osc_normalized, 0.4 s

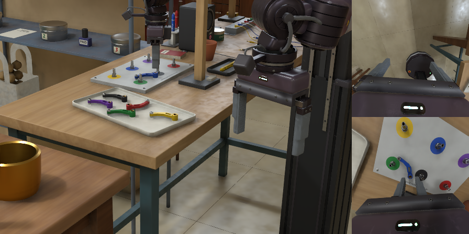R 42 -507 59, 0 0 -100, -73 -69 0, 26. L 472 217 182, 0 0 -100, 0 -100 0, 110. Base. Camera 1220 732 578, -66 -65 -38, -70 71 2

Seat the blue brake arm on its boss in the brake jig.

[0.003, 0.001, -0.032, 0.001, 0.003, 0.021, 0.53, 0.000, 0.000, 0.000, 0.000, 0.000, 0.000, -1.00, 0.000, 0.000, 0.000]
